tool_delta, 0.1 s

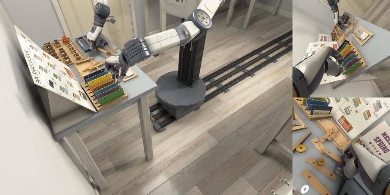R -335 636 1030, -1 100 0, -63 -1 -78, 4, tips 18 33 106, 18 59 108, 6 45 63, -10 42 56, -22 42 51. L -157 529 626, -31 95 -9, 54 10 -84, 13, tips 15 -33 125, 23 -61 126, 7 -61 126, -10 -40 66, -21 -39 60. Base. Camera 1467, -5 72 69, 100 6 0

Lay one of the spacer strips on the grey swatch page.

R511504456500500501496t500509496i502490494m500500500r499501500l500500500 L500500500500500500501t500500500r500500500l500500500 B500500500
